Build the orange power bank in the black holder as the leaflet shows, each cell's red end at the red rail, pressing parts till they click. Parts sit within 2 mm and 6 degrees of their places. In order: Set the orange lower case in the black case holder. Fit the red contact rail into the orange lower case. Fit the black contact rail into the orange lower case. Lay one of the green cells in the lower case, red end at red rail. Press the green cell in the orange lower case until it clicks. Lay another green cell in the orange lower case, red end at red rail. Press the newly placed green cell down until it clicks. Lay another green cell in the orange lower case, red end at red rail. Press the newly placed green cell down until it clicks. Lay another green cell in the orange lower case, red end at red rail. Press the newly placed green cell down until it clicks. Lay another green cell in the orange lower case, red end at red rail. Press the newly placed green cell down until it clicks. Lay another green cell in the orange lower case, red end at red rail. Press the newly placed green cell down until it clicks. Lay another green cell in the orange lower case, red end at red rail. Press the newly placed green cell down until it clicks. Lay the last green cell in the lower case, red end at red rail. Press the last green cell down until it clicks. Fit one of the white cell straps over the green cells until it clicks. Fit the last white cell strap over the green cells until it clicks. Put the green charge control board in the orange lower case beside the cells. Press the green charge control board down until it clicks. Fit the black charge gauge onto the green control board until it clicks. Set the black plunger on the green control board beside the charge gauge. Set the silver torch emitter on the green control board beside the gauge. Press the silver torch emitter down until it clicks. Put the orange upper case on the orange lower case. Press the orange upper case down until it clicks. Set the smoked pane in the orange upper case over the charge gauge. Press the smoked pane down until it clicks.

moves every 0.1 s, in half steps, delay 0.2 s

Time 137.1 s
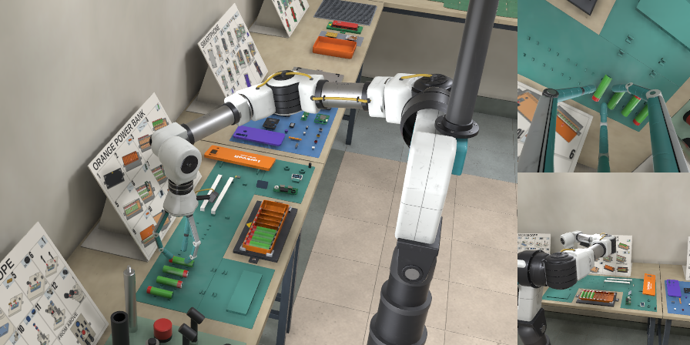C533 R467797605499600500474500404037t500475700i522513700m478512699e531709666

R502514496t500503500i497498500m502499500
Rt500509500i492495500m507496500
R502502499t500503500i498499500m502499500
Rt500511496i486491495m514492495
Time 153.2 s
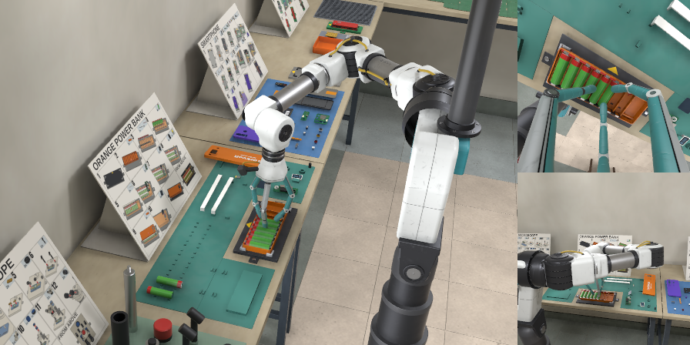C533 R523796647500600500526500596035t500476700i520511698m478512698e579701711

R499494496
R487484482t500498500i504503503m499502503
R465478464t500501500i504502502m499501502e461490485
R439480436t500501500i501500500
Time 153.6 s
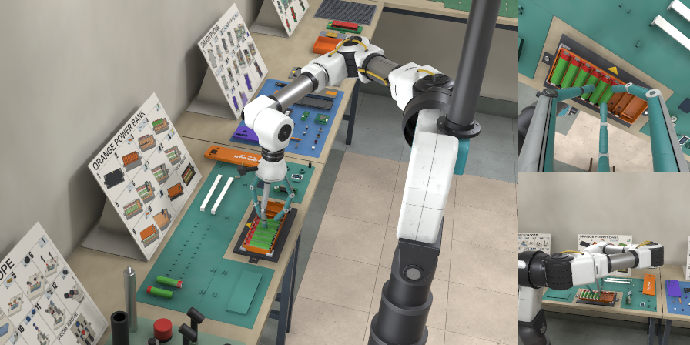C533 R522795646500600500526500596039t500474700i522513700m478513700e578701711

R415486414i499499499m501499499
R401494399
R395496394m500500499
R394496392
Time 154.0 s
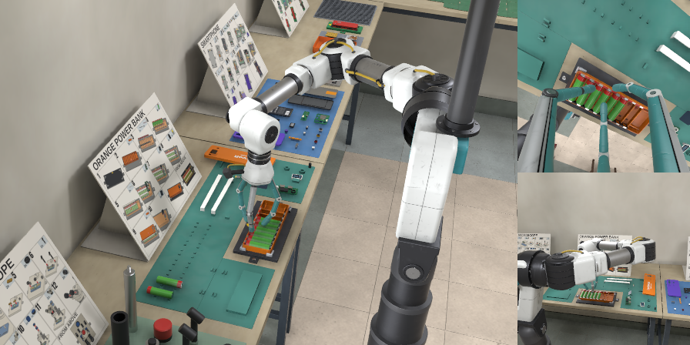C533 R509793633500600500526500597038t500475700i522513700m478512700e561701702

R391496392
R392498394
R392498394
R395496394
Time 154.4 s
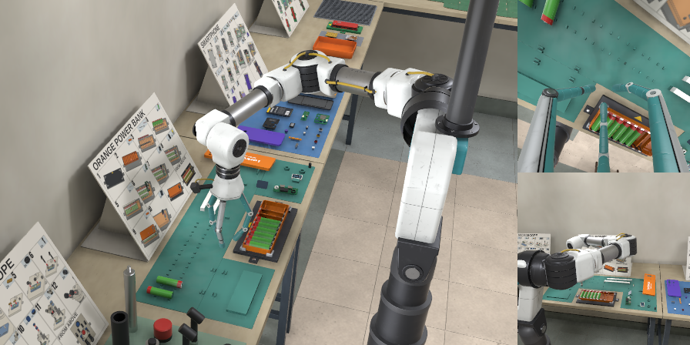C533 R490793615501600500526500596038t500475700i522513700m478513700e542704685

R396496396500498503500
R405498404
R417500417
R436506435
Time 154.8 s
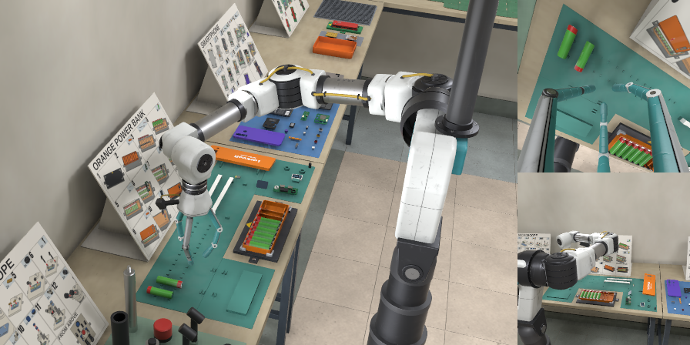C533 R472793597501600500525500597038t500475700i522513700m478513700e529706663

R455510454
R476510475
R492504489
R500500497501500502500
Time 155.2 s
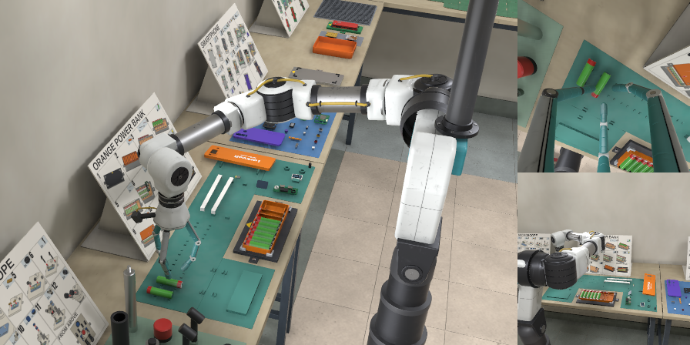C533 R462794588500600500525500597038t500475700i522513700m478513700e524707651

hold
hold
hold
hold
hold
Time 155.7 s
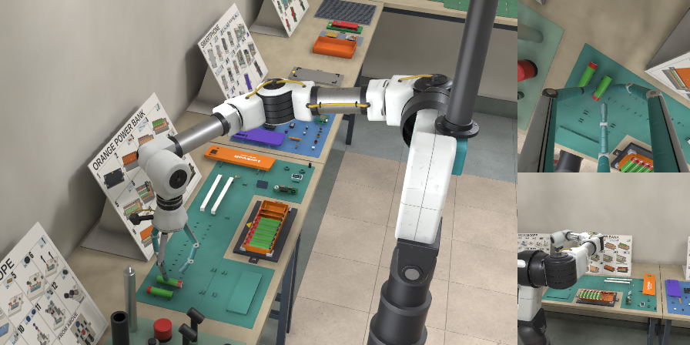C533 R462794588500600500525500597038t500475700i522513700m478513700e524707650

R500514497500502500500
R502528499
R502534499500502500500
R502528499
R500520497
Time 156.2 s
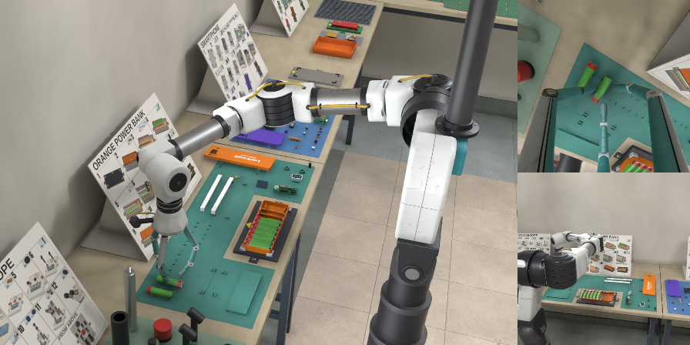C533 R462798588500600500526500597038t500475700i522513700m478513700e524709650

R502514496t500503500i497498500m503498500
Rt500509500i492495500m508496500
Rt500504500i497499500m502499500
R502500499t500512496i485492495m514492495
